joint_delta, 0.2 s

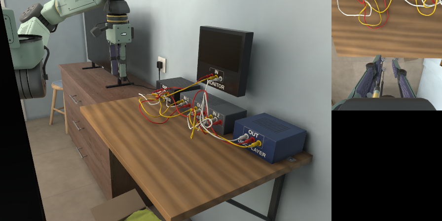R joints -74 106 55 130 -124 -104 -62, 522 24 239, 2 2 -100, -4 -100 -2, 28. Torso joints 618. Base. Camera 148 -783 458, 53 76 -38, 83 -56 2

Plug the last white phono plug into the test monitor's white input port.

R466505486513470507513500 T499
